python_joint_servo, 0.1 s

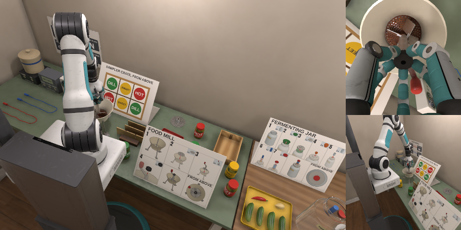R joints -31 32 112 0 36 -50, 485 253 994, 0 0 -100, 17 99 1, 27, tips 0 -21 147, 20 -7 147, 12 18 146, -12 17 147, -21 -7 146. Torso joints 806. Base. Camera -347 -399 1924, 69 16 -71, 32 -94 10
arm.servo_j([-0.533, 0.561, 1.951, 0.006, 0.622, -0.876])
arm.gripper.move(0.027)
arm.move_thumb(0.000, -0.021, 0.147)
arm.move_index(0.020, -0.007, 0.147)
arm.move_middle(0.012, 0.018, 0.146)
arm.move_ring(-0.012, 0.017, 0.147)
arm.move_little(-0.021, -0.007, 0.146)
torso.move(0.806)
base.move(0.000, 0.000, 0.000)

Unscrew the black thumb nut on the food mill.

arm.servo_j([-0.535, 0.562, 1.947, -0.003, 0.634, -1.319])
arm.gripper.move(0.012)
arm.move_thumb(0.000, -0.009, 0.141)
arm.move_index(0.003, -0.001, 0.137)
arm.move_middle(0.004, 0.002, 0.137)
arm.move_ring(-0.001, 0.002, 0.137)
arm.move_little(-0.004, -0.003, 0.137)
